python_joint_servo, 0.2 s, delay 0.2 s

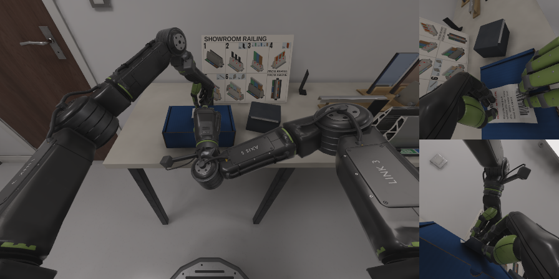R joints 90 12 -111 113 -12 -102 108, 537 27 116, 87 3 -50, 50 2 87, 0, tips 15 41 124, 22 51 125, 4 51 126, -12 46 121, -27 49 109. L joints 89 9 -63 47 84 -84 -30, 617 34 112, -5 15 -99, -40 90 16, 9, tips 15 -35 124, 21 -58 125, 4 -59 126, -12 -59 121, -28 -61 109. Torso joints 274. Base. Head 0 45. Camera 105 0 446, 71 0 -71, 0 -100 0
right.servo_j([1.567, 0.216, -1.941, 1.975, -0.216, -1.782, 1.892])
right.gripper.move(0.000)
right.move_thumb(0.015, 0.041, 0.124)
right.move_index(0.022, 0.051, 0.125)
right.move_middle(0.004, 0.051, 0.126)
right.move_ring(-0.012, 0.046, 0.121)
right.move_little(-0.027, 0.049, 0.109)
left.servo_j([1.555, 0.153, -1.104, 0.824, 1.463, -1.466, -0.522])
left.gripper.move(0.009)
left.move_thumb(0.015, -0.035, 0.124)
left.move_index(0.021, -0.058, 0.125)
left.move_middle(0.004, -0.059, 0.126)
left.move_ring(-0.012, -0.059, 0.121)
left.move_little(-0.028, -0.061, 0.109)
torso.move(0.274)
base.move(0.000, 0.000, 0.000)
head.move(0.001, 0.785)

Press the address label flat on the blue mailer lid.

right.servo_j([1.557, 0.213, -1.947, 1.970, -0.225, -1.783, 1.897])
right.move_thumb(0.015, 0.054, 0.119)
right.move_index(0.021, 0.041, 0.121)
right.move_middle(0.005, 0.047, 0.123)
right.move_little(-0.028, 0.048, 0.109)
left.servo_j([1.538, 0.168, -1.149, 0.845, 1.487, -1.425, -0.517])
left.move_middle(0.004, -0.058, 0.125)
left.move_ring(-0.012, -0.058, 0.121)
left.move_little(-0.028, -0.062, 0.109)
